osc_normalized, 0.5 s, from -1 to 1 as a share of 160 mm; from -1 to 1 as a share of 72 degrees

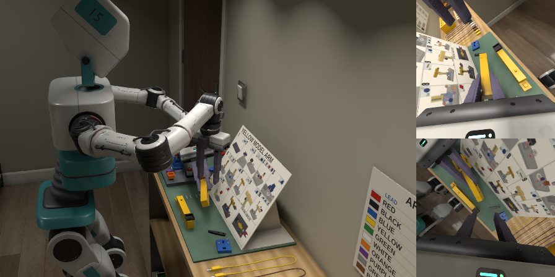R 423 -297 1006, 0 0 -100, 65 -76 0, 50. L 446 -181 892, 0 -72 -69, -91 29 -30, 24. Base. Camera 39 -1506 1706, 27 87 -40, 96 -29 3

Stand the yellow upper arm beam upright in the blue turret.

[0.000, 0.000, 0.000, 0.000, 0.000, 0.000, 0.22, -0.049, 0.362, 0.225, 0.022, -0.325, -0.313, 0.81, 0.000, 0.000, 0.000]
